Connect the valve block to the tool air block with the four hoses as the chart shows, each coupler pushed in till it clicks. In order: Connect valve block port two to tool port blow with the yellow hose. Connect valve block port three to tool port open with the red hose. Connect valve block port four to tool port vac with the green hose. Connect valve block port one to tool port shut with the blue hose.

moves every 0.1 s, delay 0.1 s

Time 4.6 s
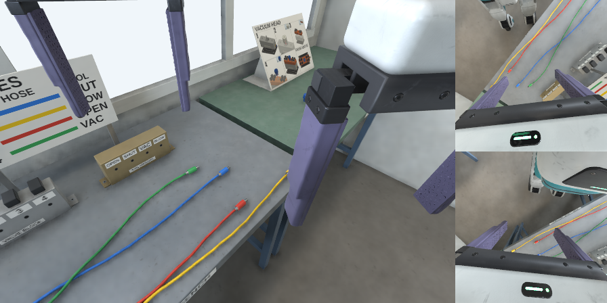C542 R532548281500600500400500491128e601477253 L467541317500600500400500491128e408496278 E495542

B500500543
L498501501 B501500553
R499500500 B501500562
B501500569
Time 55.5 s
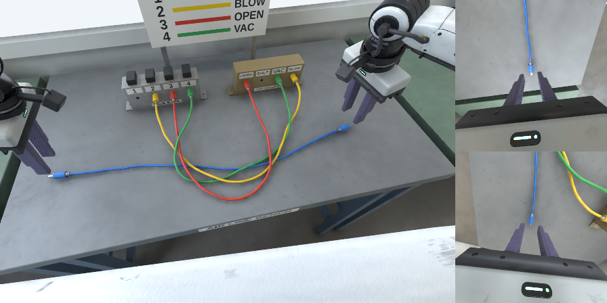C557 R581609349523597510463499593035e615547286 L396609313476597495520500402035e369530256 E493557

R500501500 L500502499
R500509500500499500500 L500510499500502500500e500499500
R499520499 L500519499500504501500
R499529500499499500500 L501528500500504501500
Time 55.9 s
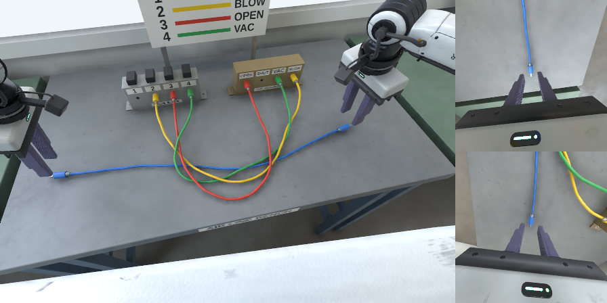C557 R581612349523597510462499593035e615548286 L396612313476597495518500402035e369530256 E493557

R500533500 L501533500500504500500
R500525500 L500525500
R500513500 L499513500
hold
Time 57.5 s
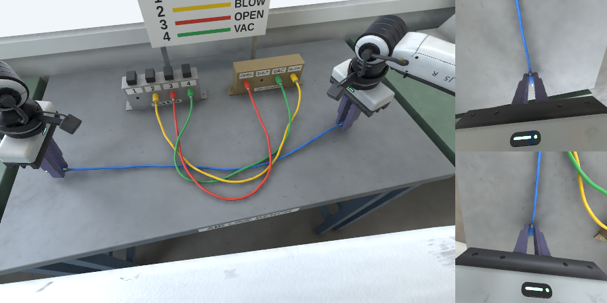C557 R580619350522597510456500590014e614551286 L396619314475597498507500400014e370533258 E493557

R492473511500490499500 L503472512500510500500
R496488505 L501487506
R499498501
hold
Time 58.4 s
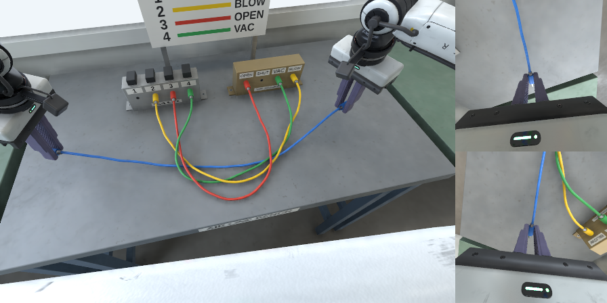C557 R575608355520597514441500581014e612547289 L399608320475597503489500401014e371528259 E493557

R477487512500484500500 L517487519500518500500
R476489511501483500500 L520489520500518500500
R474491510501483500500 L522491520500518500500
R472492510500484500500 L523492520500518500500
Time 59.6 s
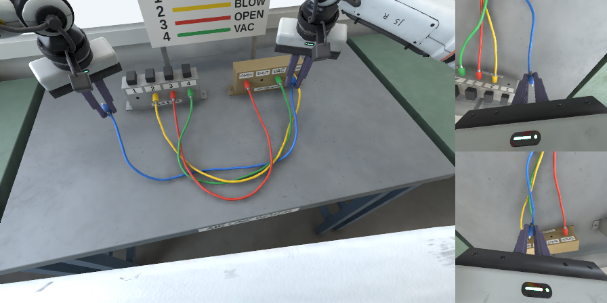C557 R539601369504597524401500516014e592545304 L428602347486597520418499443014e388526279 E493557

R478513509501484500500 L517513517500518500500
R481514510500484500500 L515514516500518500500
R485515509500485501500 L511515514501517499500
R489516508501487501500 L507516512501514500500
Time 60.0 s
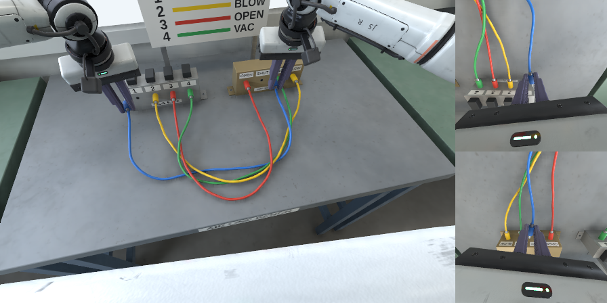C557 R531606373499597525400500494014e588546305 L435607353491597523406499465014e391529283 E493557

R493516507501492500500 L504516509500509500500
R495514506500496500500 L502514508500505500500
R498508504 L500509505
hold
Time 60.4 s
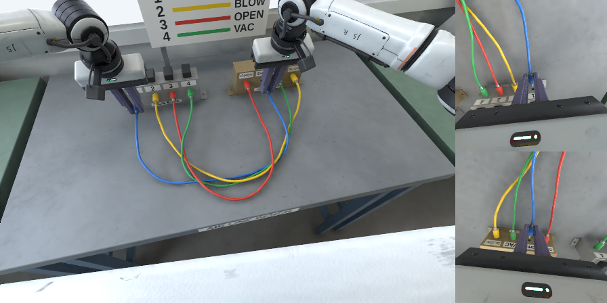C557 R528613376495597524402500480014e584549306 L437613358495597524402500480014e394532284 E493557

hold
hold
hold
hold
R498500505 L499499504
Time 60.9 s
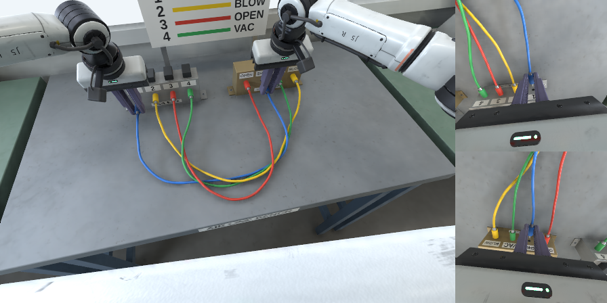C557 R528614376495597525402500480014e584549306 L437614358495597524402500480014e394533285 E493557

R497501510500500499500 L498498509e506498504
R496501512 L498499512e507498505
R498500512 L497499512e507500505
R498499512 L498500511e506501504
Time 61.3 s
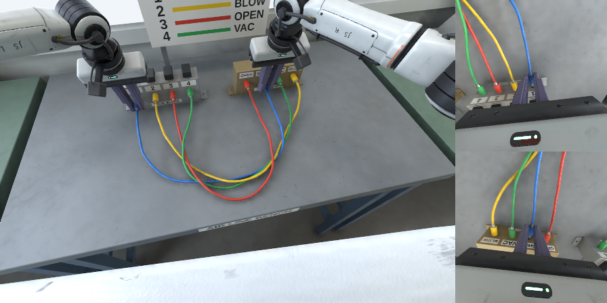C557 R527614379495597524402500480014e580549307 L436614361495597524402500480014e396532286 E493557

R497500512 L497500512
R497500512 L497500513
R497500513 L497500513
R497500512
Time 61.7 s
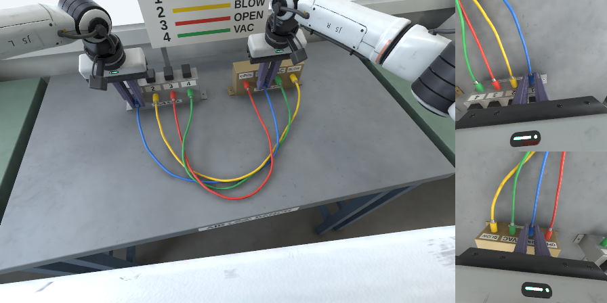C557 R526614383496597523402501480014e575548310 L435614365495597522402500480014e399533289 E493557

R498500509
R499500504 L499500503
R500500499 L500500497
R500500498 L501500496
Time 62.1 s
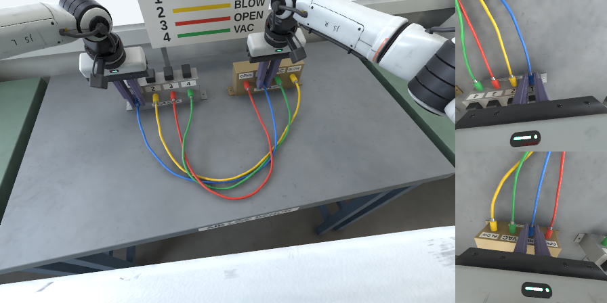C557 R526614383496597523402501480014e575548309 L435614365495597523402500480014e399533288 E493557

hold
hold
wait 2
R500500498500500500522 L500499497499500500522
hold
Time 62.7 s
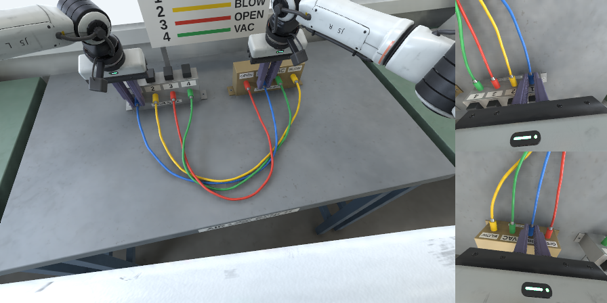C557 R526614383496597525402500480014e577548308 L435614364495597525402500480014e397533287 E493557

hold
hold
hold
hold
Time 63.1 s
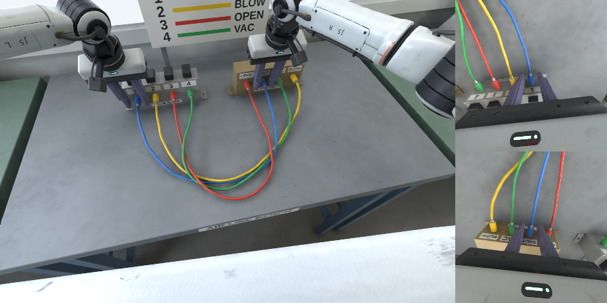C557 R526614382495597525402500480036e578549308 L435614364495597524402500480036e397533287 E493557

R501493499 L500494499
R502480497 L500481496
R505467493 L499467491
R510459487 L495459483
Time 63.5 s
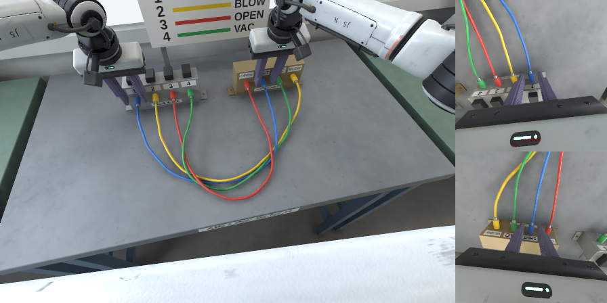C557 R527608381496597525402501480036e579547308 L435608363495597524402500480036e396531286 E493557

R517457482 L492458476
R524461477e530489490 L488461469
R527469474 L486469466
R528476474 L485476465
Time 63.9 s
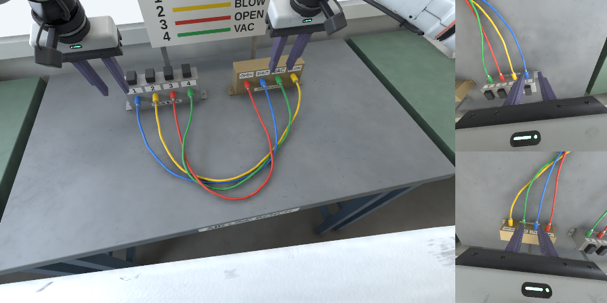C557 R535590373495597525402501480036e589540305 L431590352495597525402500480036e388522279 E493557

R525483478 L486484469
R520490483 L489490476e485494481
R513495489 L493495485e491496488
Le497499496
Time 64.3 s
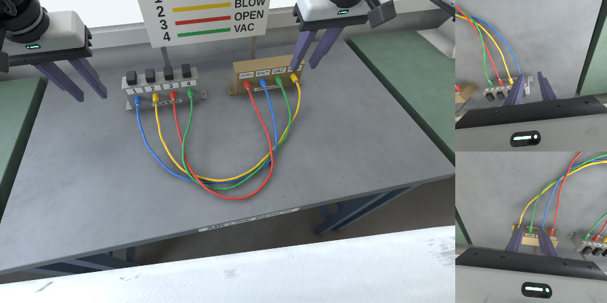C557 R545584364495597525402500480036e602538299 L426584339495597525402500480036e378519268 E493557

R501501499 L499500499
hold
hold
hold
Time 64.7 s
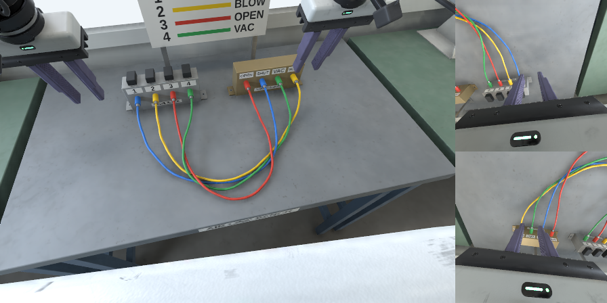C557 R545584363495597525402500480036e603538298 L425584339495597524402500480036e378519267 E493557

hold
hold
hold
hold
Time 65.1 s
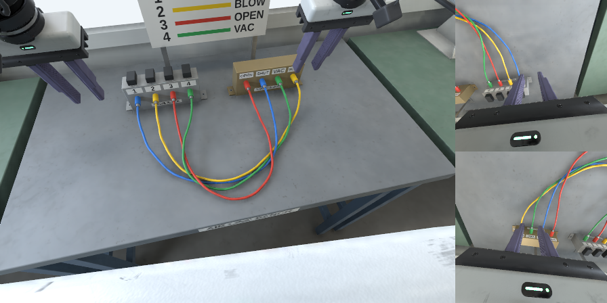C557 R545584363496597525402500480036e603538298 L425584339495597524402500480036e378519267 E493557

hold
hold
hold
hold
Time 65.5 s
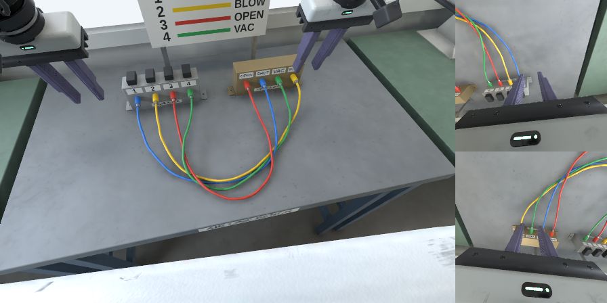C557 R545584363496597525402500480036e603538298 L425584339495597524402500480036e378519267 E493557

done
